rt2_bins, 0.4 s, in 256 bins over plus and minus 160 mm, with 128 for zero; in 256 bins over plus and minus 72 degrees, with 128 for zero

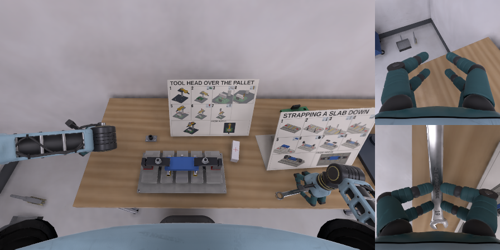R 268 -486 849, 0 1 -100, 98 19 0, 9, tips 19 -14 108, 19 12 108, -19 13 108, -19 -14 108. L 414 389 1030, 32 69 -65, 91 -42 0, 30, tips 18 23 131, 19 -23 131, -19 -23 131, -19 23 131. Base. Head 0 57. Camera 122 -1 1588, 54 0 -84, 0 -100 0

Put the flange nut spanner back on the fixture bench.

0 129 109 104 127 128 122 255 128 128 128 128 128 128 128 128 128 128 128 128 128 128 128 128 128 128 186 128 128 128 128 128 128 128 128 128 128 128 128 128 128 128 128 128
